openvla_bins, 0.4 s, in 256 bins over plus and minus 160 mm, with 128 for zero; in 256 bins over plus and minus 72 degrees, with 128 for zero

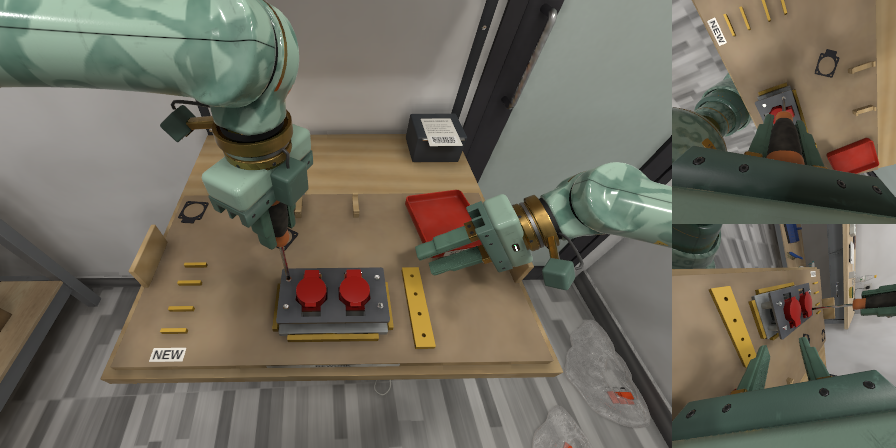R 141 52 452, -82 38 43, -57 -52 -64, 42. L -74 5 388, 0 64 77, 52 -66 54, 29. Base. Head 0 50. Camera 502, 0 -64 -77

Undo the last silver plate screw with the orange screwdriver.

128 128 128 128 128 128 97 128 128 128 128 71 58 0 128 128 128 128 128
